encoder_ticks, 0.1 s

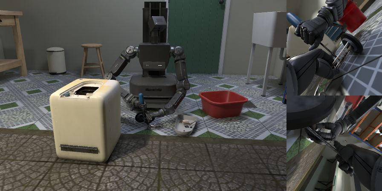R joints 31 39 -70 91 82 14 -114, 555 -75 137, 97 9 -22, -7 99 8, 0, tips 47 83 66, 19 37 45, 4 24 53, -10 23 52, -24 35 62. L joints 28 12 -47 56 108 -39 -97, 513 -40 28, 20 -48 -85, -22 83 -52, 0, tips 14 -32 103, 18 -47 105, 4 -42 104, -10 -40 102, -23 -45 91. Torso joints 48. Base. Camera 2111 3 779, -95 -5 -31, -5 100 0
2397,2496,1257,3083,2978,2209,756,0,47,83,66,19,37,45,4,24,53,-10,23,52,-24,35,62,2367,2180,1516,2685,3274,1607,942,0,14,-32,103,18,-47,105,4,-42,104,-10,-40,102,-23,-45,91,48,0,0,2048

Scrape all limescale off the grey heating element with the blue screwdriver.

2486,2548,1152,3145,3360,2180,487,0,52,81,67,19,41,46,4,28,49,-10,25,48,-24,35,59,2363,2171,1526,2668,3282,1601,914,0,13,-68,82,15,-22,93,5,-24,91,-9,-35,100,-21,-43,90,48,0,0,2048
